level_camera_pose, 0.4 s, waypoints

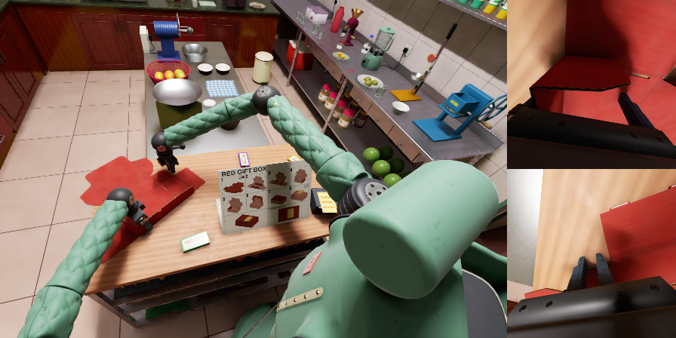R -298 993 820, 6 99 9, 73 1 -69, 19. L -360 991 524, 10 98 16, -80 -2 61, 105. Base. Camera 1006, 10 75 66, 99 -13 0
R425748455506599509573501431019 L410748381510598516420498561105 B500500500

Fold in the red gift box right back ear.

R424748454506599508573501432019 L411752381512598515421500561105
